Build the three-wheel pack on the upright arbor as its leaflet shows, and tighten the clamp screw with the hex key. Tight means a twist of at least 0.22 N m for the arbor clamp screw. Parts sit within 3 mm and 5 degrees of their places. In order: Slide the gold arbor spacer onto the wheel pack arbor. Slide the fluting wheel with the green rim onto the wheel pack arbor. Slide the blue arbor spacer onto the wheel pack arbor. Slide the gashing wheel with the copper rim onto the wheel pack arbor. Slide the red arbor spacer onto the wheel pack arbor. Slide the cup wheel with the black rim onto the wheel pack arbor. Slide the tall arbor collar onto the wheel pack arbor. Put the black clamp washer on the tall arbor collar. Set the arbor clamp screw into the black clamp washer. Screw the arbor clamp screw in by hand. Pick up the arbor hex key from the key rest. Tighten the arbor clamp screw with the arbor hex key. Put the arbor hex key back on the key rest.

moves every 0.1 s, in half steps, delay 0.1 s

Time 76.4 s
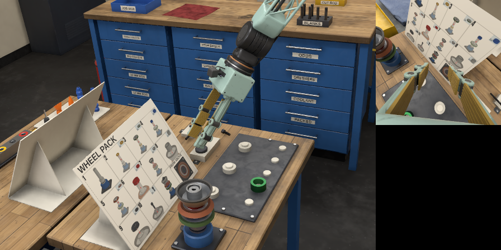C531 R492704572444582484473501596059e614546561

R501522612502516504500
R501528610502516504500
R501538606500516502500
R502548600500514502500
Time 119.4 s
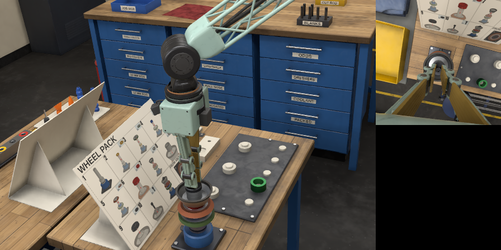C531 R487695506500600500544500590015e594561518

R500500500500586500500
R500500500500584500500
R500500500500584500500
R500500500500584500500
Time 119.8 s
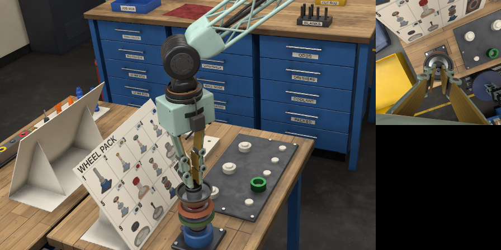C531 R487695506500600500588500547015e594561518

R500500500500584500500
R500500500500584500500
R500500500500586500500
R500500500500586500500
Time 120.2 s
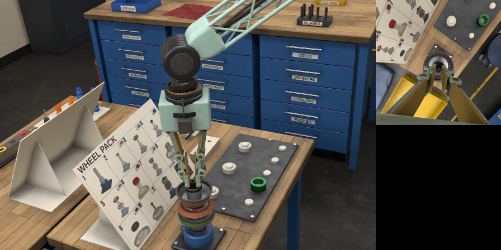C531 R487695506500600500600500495015e594561518

R500500500500584500500
R500500500500584500500
R500500500500584500500
R500500500500584500500
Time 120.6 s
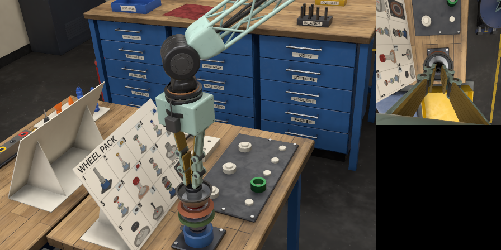C531 R487695506500600500573500432015e593561518

R500500500500586500500
R500500500500586500500
R500500500500584500500
R500500500500584500500
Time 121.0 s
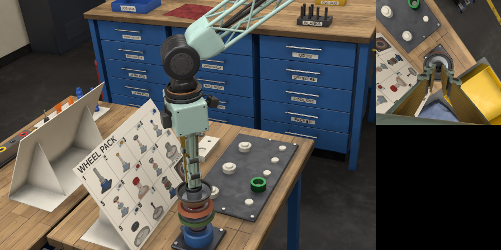C531 R487695506500600500527500404015e593561518

R500500500500584500500
R500500500500584500500
R500500500500584500500
R500500500500586500500
